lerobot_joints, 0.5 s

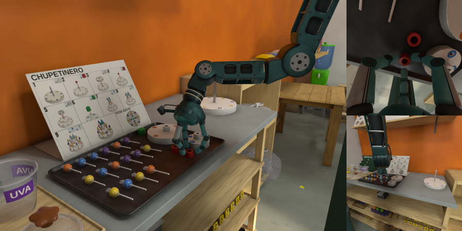R joints -52 8 80 33 -64 121, 277 336 855, 0 0 -100, 20 -98 0, 38, tips 0 -28 153, 24 14 153, -24 14 153. Torso joints 828. Base. Camera -361 793 1237, 80 -50 -33, -53 -85 -1
{"j1.pos": -51.5, "j2.pos": 7.7, "j3.pos": 80.5, "j4.pos": 33.3, "j5.pos": -64.3, "j6.pos": 121.5, "grip.pos": 26, "thumb_x.pos": 0.0, "thumb_y.pos": -27.7, "thumb_z.pos": 152.5, "index_x.pos": 23.9, "index_y.pos": 13.8, "index_z.pos": 152.6, "middle_x.pos": -23.7, "middle_y.pos": 13.7, "middle_z.pos": 152.9, "t1.pos": 827.9, "forward.pos": 0.0, "left.pos": 0.0, "turn_left.pos": 0.0}

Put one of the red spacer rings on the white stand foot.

{"j1.pos": -51.5, "j2.pos": 7.9, "j3.pos": 78.3, "j4.pos": 34.0, "j5.pos": -62.5, "j6.pos": 120.1, "grip.pos": 23, "thumb_x.pos": 0.0, "thumb_y.pos": -24.7, "thumb_z.pos": 152.5, "index_x.pos": 20.9, "index_y.pos": 11.8, "index_z.pos": 152.6, "middle_x.pos": -20.7, "middle_y.pos": 11.7, "middle_z.pos": 152.9, "t1.pos": 827.9, "forward.pos": 0.0, "left.pos": 0.0, "turn_left.pos": 0.0}
